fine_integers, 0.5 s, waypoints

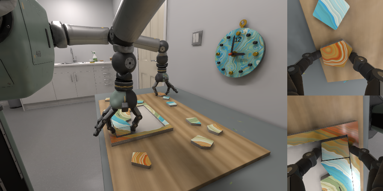R 343 -90 46, -8 1 -100, -99 11 9, 54, tips 0 -37 145, 23 91 138, 0 35 147, -23 91 138. L 698 266 32, 1 0 -100, -97 25 -1, 51, tips 0 36 145, 23 -102 129, 0 -33 147, -23 -102 129. Base. Camera 268 -501 305, 34 89 -31, 93 -36 -2
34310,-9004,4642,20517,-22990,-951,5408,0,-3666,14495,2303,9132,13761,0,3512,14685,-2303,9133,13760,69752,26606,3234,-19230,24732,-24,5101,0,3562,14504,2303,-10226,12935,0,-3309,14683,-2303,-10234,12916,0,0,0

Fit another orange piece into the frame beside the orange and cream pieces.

35724,-9388,7447,18738,-24513,-1028,6059,0,-4009,14494,2303,10211,12961,0,3866,14684,-2303,10212,12960,69569,26583,5390,-18881,24950,97,3436,0,3102,14410,2303,-9626,13435,0,-2676,14594,-2303,-9607,13452,-4,10,-4
